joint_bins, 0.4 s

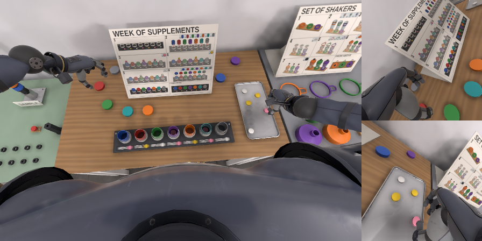R joints -3 85 -45 114 8 -38 92, 382 -439 46, 0 0 -100, 96 -27 1, 21, tips 16 22 107, 17 73 107, 6 44 74, -10 40 66, -21 39 59. L joints 64 70 -83 102 84 -38 -10, 520 300 153, 0 0 -100, -77 64 0, 58, tips 15 -10 124, 24 -83 126, 6 -83 125, -10 -40 66, -21 -39 60. Torso joints 809. Base. Head -6 69. Camera 105 -6 674, 36 -4 -93, -10 -100 0

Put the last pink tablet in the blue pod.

123 126 125 119 118 137 135 57 128 128 128 128 128 128 128 128 128 128 128 128 128 128 128 128 128 128 128 128 128 128 154 128 128 128 128 128 128 128 128 128 128 128 128 128 128 128 128 128 128 128 128 128
